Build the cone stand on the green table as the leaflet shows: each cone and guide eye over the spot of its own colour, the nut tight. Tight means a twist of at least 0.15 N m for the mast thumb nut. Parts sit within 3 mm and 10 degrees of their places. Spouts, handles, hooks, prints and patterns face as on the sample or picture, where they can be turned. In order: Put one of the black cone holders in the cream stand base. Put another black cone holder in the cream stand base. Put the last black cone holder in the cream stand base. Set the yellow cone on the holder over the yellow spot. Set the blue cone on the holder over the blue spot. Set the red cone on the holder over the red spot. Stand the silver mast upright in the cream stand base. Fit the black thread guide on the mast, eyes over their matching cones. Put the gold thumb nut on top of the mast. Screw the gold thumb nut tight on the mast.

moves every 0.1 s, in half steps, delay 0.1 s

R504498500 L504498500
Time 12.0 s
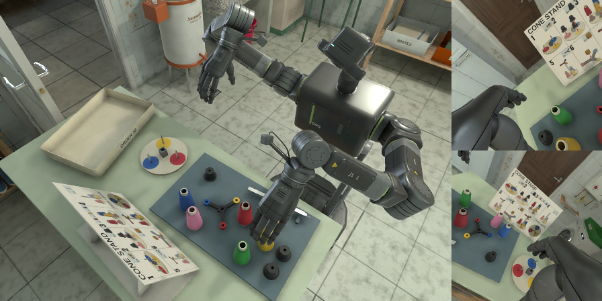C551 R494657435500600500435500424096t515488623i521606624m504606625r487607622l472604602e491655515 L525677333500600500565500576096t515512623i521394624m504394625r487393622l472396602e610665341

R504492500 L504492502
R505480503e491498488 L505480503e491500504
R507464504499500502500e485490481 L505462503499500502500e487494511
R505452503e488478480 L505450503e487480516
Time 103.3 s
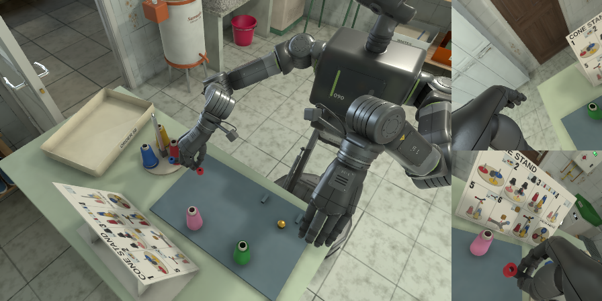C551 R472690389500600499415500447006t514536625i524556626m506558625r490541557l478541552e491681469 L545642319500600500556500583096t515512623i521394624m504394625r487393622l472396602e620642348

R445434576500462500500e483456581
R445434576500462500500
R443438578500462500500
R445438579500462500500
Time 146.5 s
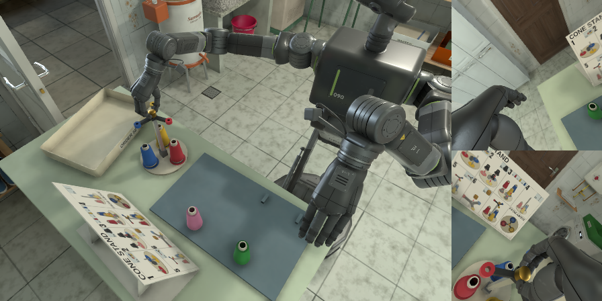C551 R435675430500600501428500431016t515532624i523563625m506561625r490540561l479540555e489657509 L545642319500600500556500583096t515512623i521394624m504394625r487393622l472396602e621642348

R503496500498618499500
R503496500500620500500r500501498l500501498e481508419
R503496500500610500500
R504496501502590501500
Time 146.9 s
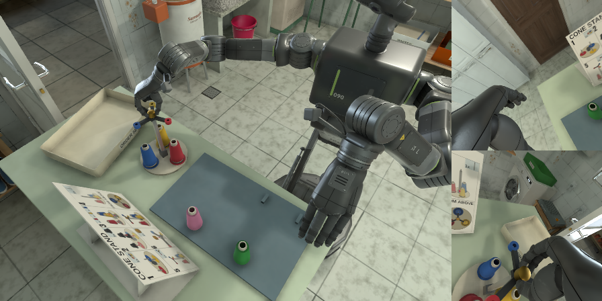C551 R435675430500600499400500505015t515531624i524563625m506561625r491540558l479540553e487659499 L545642319500600500556500583096t515512623i521394624m504394625r487393622l472396602e620642348

R504496501503560500500r499501499l500501499
R504496501501530498500
hold
R505496503r500502499l500501499
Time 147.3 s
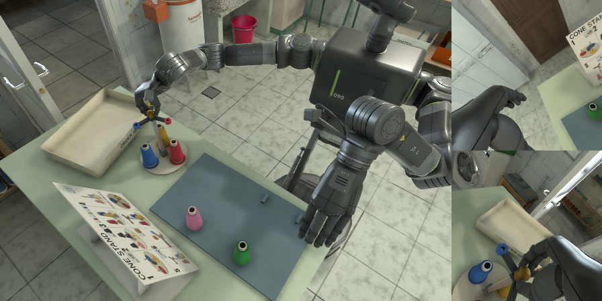C551 R435675430500600500408500539015t515531624i524563625m506561625r490541557l478541552e485659487 L545642319500600500556500583096t515512623i521394624m504394625r487393622l472396602e621642348

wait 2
Rt501516495i498492497m500492497
Rt500506498i499497499m500497499
Rt500499500i500501500m500501500
R503498502500496500500t500499500
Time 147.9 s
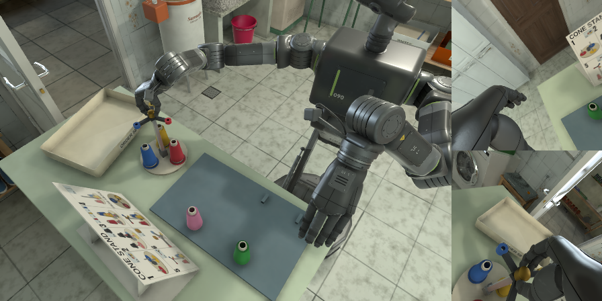C551 R435675430500600500408500539017t515530624i524563625m506561625r490543556l478542551e485659487 L545642319500600500556500583096t515512623i521394624m504394625r487393622l472396602e621642348

R503498502500478500500t500499500i500502500m500502500
R503498502500452500500t500499500i500502500m500502500
R502498501500420500500t500496500i500504500m500504500
R503496502500396500500t500497500i500503500
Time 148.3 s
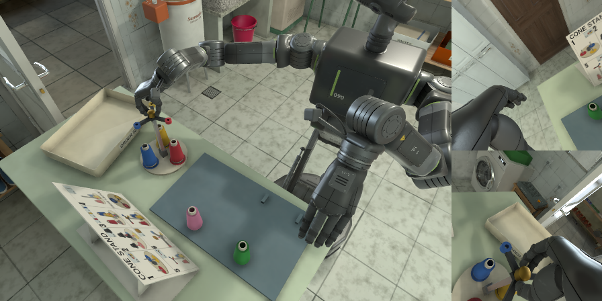C551 R435676430500600500402500518021t515529624i524566625m506564625r490543556l478542551e486659491 L545642319500600500556500583096t515512623i521394624m504394625r487393622l472396602e621642348

R504496501500386500500m500504500r500498503l501498502
R504496501498382499500r500497504l500499503
R503496500498384499500r500498506l501498506
R503496500497386500500t500499500l500499504
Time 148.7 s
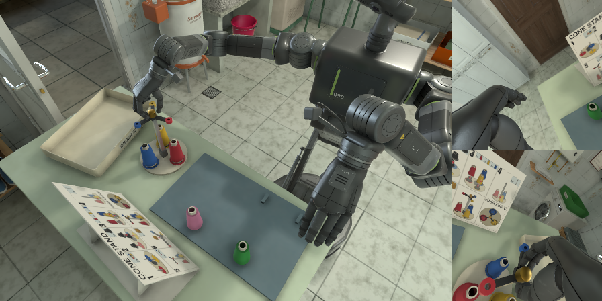C551 R435676430501600501418501443027t515526624i524568625m506568625r490540559l478541553e489658506 L545642319500600500556500583096t515512623i521394624m504394625r487393622l472396602e621642348

R501496498497386500500e496498488
R502496501497386500500r500500502l500500502
R502494501497386500500r500500502
R503496500500388500500r500500502
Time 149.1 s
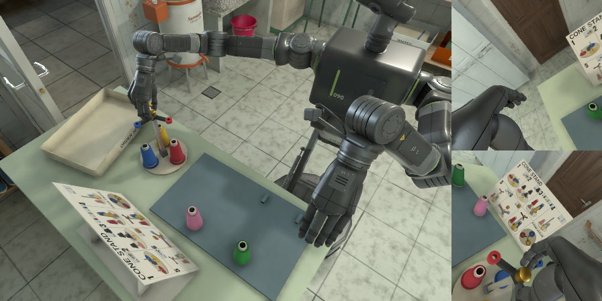C551 R435675430500600501472501404028t515525624i524569625m506568625r490540563l478540557e488657504 L545642319500600500556500583096t515512623i521394624m504394625r487393622l472396602e621642348

R504498498500400500500r500500502l500500501
R506498499499420502500i500499500m500499500r500500502l501499502
R506496502500452503500t500504500i500495500m500495500
hold
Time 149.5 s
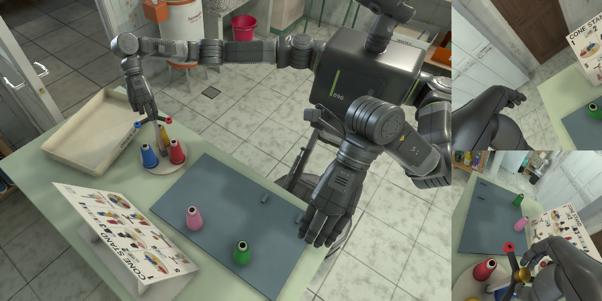C551 R434676430501600499538499408028t515525624i524568625m506568625r490540566l478539559e485654484 L545642319500600500556500583096t515512623i521394624m504394625r487393622l472396602e621642348

R504496505502496501500t500504500i500495500m500495500
R503498502t500503500i500495500m500495500
R503498500500516500500t500499500i500499500m500495500
R503498500502538501500t500501500i500499500m500499500
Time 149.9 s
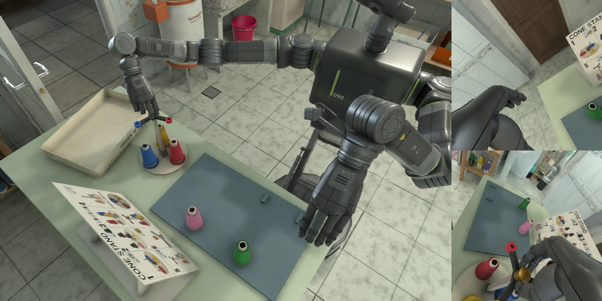C551 R435675430500600500546500411019t515528624i524562626m506562626r490540566l479539560e485652481 L545642319500600500556500583096t515512623i521394624m504394625r487393622l472396602e621642348

R503498502500554500500t501511497i499496498m500497498r500500498l500501498
R505498503500560500500t502520494i498491497m500493496r500500497l500500497
R504498501498560499500t503523492i498489496m499490495r500500497
R504496501500560500500r500500497l501500497e511502564
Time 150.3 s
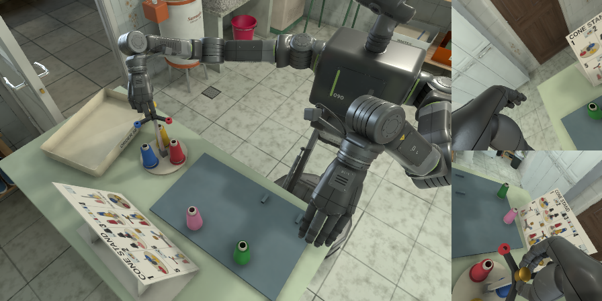C551 R435675430500600501512501401016t515530624i524562625m507561625r490540564l479539558e486657492 L545642319500600500556500583096t515512623i521394624m504394625r487393622l472396602e621642348

R504496498500560500500i498488496r500500497
R504496501499558502500r500500497l501501498
R504496501499558502500r500500497l500500498
R503496502500560500500
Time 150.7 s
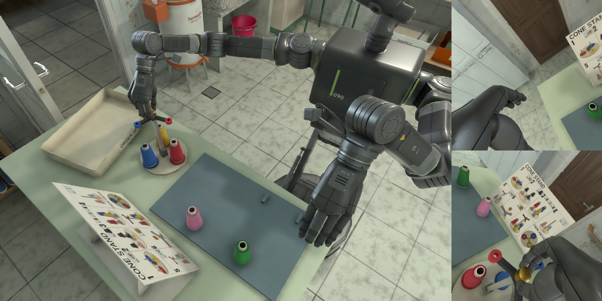C551 R435675430500600500471500404015t515531624i523562625m506560625r490540561l479540555e488658504 L545642319500600500556500583096t515512623i521394624m504394625r487393622l472396602e621642348

R503496500500560500500r500501497l500500498
R503496500500560500500
R503496500500560500500
R504496501500558500500t502520493r499501499l500501499
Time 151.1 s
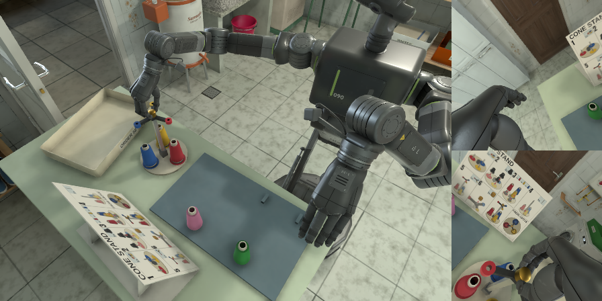C551 R435675430500600500439500421015t515531624i523562625m506560625r490541558l479540553e489657509 L545642319500600500556500583096t515512623i521394624m504394625r487393622l472396602e621642348

R504496501500558500500
R504496501500560500500
R503496500500560500500r500501499l500501499
R503496500500558500500
